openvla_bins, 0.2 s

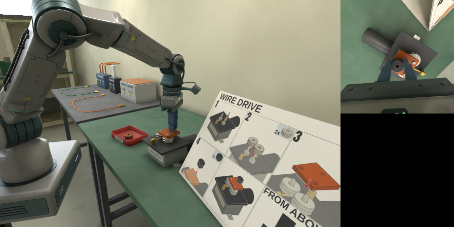R 11 47 760, 2 95 32, -32 31 -89, 27. Camera 1256, -2 -95 -32

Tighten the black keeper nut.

127 128 128 130 208 155 43
